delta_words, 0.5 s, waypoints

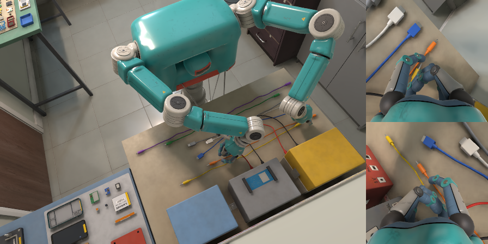R 42 983 320, -54 82 -21, 76 58 31, 0, tips 0 24 79, 13 0 124, 0 -5 96, -13 0 123. L 420 982 487, 54 82 20, 76 -57 29, 0, tips 0 -24 80, 13 0 123, 0 5 97, -14 0 123. Base. Camera 1021, -11 89 45, 99 13 0

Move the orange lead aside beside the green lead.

R left 32 down 10 near 11 cw 1t500500505i500500501m500493489r500500500 L right 31 down 10 away 15 cw 3t500500505i500500500m500507488r500500500 B500500500
